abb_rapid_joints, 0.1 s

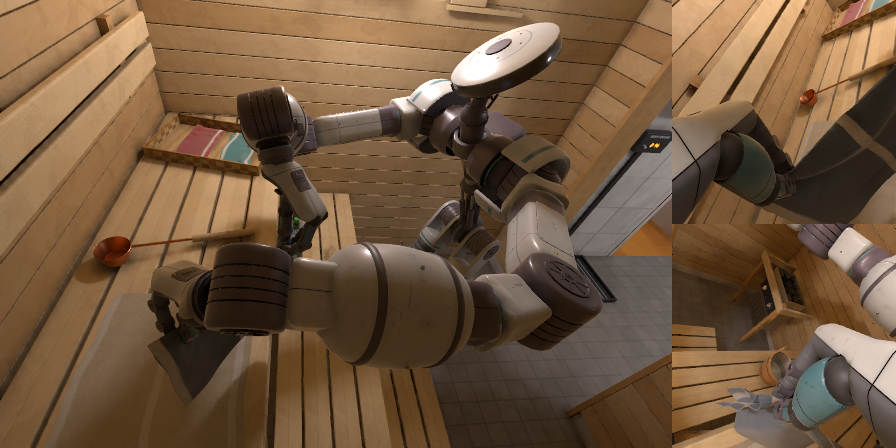R joints 105 8 -51 80 91 -93 -49, 714 167 721, 26 4 -97, -41 91 -7, 0, tips 20 45 154, 30 61 154, 6 60 155. L joints 125 41 -88 60 117 -65 -54, 936 273 723, 28 0 -96, -40 91 -12, 0, tips 20 -45 154, 30 -62 155, 6 -60 154. Torso joints 486. Base. Camera 888 594 1230, -39 -61 -69, -89 45 11
T_ROB_R: MoveAbsJ [105.5,8.2,-51.0,80.2,90.9,-93.5,-49.0], vmax, fine, tool0;
T_ROB_R: g_MoveTo 0.0;
T_ROB_R: Set_thumb [19.6,44.8,154.0];
T_ROB_R: Set_index [30.2,61.5,154.4];
T_ROB_R: Set_middle [6.3,59.8,154.5];
T_ROB_L: MoveAbsJ [125.2,40.9,-88.0,60.0,117.1,-64.5,-53.5], vmax, fine, tool0;
T_ROB_L: g_MoveTo 0.0;
T_ROB_L: Set_thumb [20.4,-45.1,154.2];
T_ROB_L: Set_index [30.2,-62.5,154.9];
T_ROB_L: Set_middle [5.8,-59.9,154.4];
Set_torso [485.9];
Set_base [0.0,0.0,0.0];

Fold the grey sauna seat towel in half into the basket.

T_ROB_R: MoveAbsJ [102.4,5.2,-45.2,80.0,85.7,-98.1,-49.1], vmax, fine, tool0;
T_ROB_R: Set_thumb [22.0,58.7,149.9];
T_ROB_R: Set_index [29.5,54.9,151.6];
T_ROB_R: Set_middle [6.5,56.7,153.1];
T_ROB_L: Set_thumb [22.0,-59.3,150.1];
T_ROB_L: Set_index [29.4,-54.1,152.0];
T_ROB_L: Set_middle [6.3,-57.0,152.3];
Set_base [0.0,-0.1,0.0];
